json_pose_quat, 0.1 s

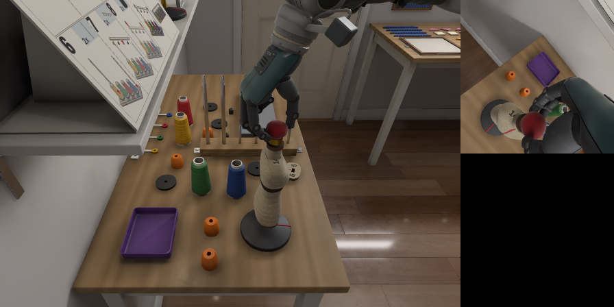R 468 -297 297, -28 -13 -95, 87 37 -31, 30, tips 16 23 124, 24 69 126, 6 68 125, -10 43 56, -22 42 51. Base. Camera 475 139 591, 13 -76 -63, -99 -16 -1
{"arm": {"position": [0.468, -0.297, 0.297], "rotation": [0.084, -0.544, -0.824, 0.133], "gripper": 0.030, "thumb": [0.016, 0.023, 0.124], "index": [0.024, 0.069, 0.126], "middle": [0.006, 0.068, 0.125], "ring": [-0.010, 0.043, 0.056], "little": [-0.022, 0.042, 0.051]}, "base": [0.000, 0.000, 0.000]}

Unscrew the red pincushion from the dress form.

{"arm": {"position": [0.467, -0.297, 0.297], "rotation": [0.082, -0.545, -0.824, 0.132], "gripper": 0.032, "thumb": [0.016, 0.022, 0.124], "index": [0.024, 0.070, 0.126], "middle": [0.006, 0.070, 0.125], "ring": [-0.010, 0.043, 0.055]}}
